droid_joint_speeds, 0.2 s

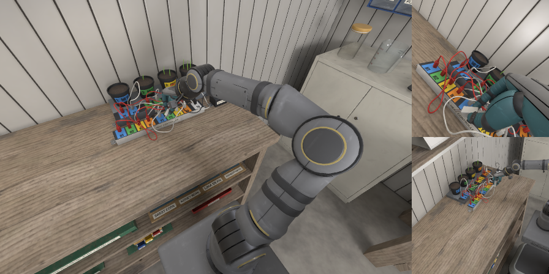R joints 100 34 105 111 -25 34 1, 497 -19 154, 12 19 -97, 97 18 15, 1, tips 13 30 104, 14 49 106, 5 38 52. Torso joints 480. Base. Head -30 49. Camera 7 119 570, 57 -34 -75, -51 -86 0

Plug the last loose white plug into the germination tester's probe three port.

[-0.49, 0.22, -0.58, -0.61, -0.32, 0.23, -0.67, 1.00, 0.003, 0.020, -0.008, 0.003, -0.019, -0.009, 0.000, 0.000, 0.000, 0.000, 0.000, 0.000, 0.00, 0.00, 0.00]
